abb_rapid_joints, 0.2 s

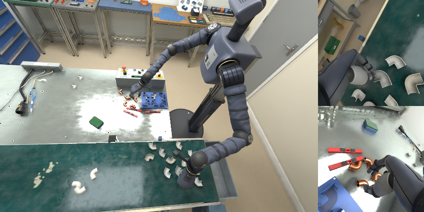R joints 54 7 -84 61 33 -44 44, 603 49 78, -1 0 -100, 90 44 0, 31, tips 15 24 124, 24 70 126, 6 70 125, -10 40 66, -21 39 59. L joints 148 131 -135 96 39 -81 44, 285 666 196, -11 -20 -97, -39 -90 22, 0, tips 15 -42 124, 16 -54 126, 7 -44 69, -10 -41 61, -22 -40 55. Torso joints 826. Base. Camera 506 752 1011, -9 -56 -83, -99 -2 13
T_ROB_R: MoveAbsJ [54.2,7.3,-84.1,60.8,32.6,-43.9,43.6], vmax, fine, tool0;
T_ROB_R: g_MoveTo 31.4;
T_ROB_R: Set_thumb [15.0,23.7,124.5];
T_ROB_R: Set_index [23.7,70.3,125.5];
T_ROB_R: Set_middle [6.4,70.0,125.2];
T_ROB_R: Set_ring [-9.5,40.4,65.6];
T_ROB_R: Set_little [-21.5,39.3,59.5];
T_ROB_L: MoveAbsJ [147.9,131.0,-135.0,96.2,39.2,-81.1,43.9], vmax, fine, tool0;
T_ROB_L: g_MoveTo 0.0;
T_ROB_L: Set_thumb [14.9,-41.6,124.4];
T_ROB_L: Set_index [16.4,-54.4,125.6];
T_ROB_L: Set_middle [6.5,-43.9,68.6];
T_ROB_L: Set_ring [-9.7,-41.5,60.7];
T_ROB_L: Set_little [-21.6,-40.0,54.8];
Set_torso [826.2];
Set_base [0.0,0.0,0.0];

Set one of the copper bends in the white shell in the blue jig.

T_ROB_R: MoveAbsJ [52.2,9.0,-82.6,63.1,26.9,-47.2,51.0], vmax, fine, tool0;
T_ROB_R: g_MoveTo 34.1;
T_ROB_R: Set_thumb [15.1,22.6,124.5];
T_ROB_R: Set_index [23.7,71.2,125.5];
T_ROB_R: Set_middle [6.4,71.0,125.1];
T_ROB_R: Set_ring [-9.5,40.4,65.7];
T_ROB_R: Set_little [-21.3,39.4,59.6];
T_ROB_L: Set_thumb [15.9,-47.4,123.0];
T_ROB_L: Set_index [17.2,-49.6,124.1];
T_ROB_L: Set_middle [6.3,-43.9,69.1];
T_ROB_L: Set_ring [-9.7,-41.5,60.6];
T_ROB_L: Set_little [-21.5,-40.0,54.7];
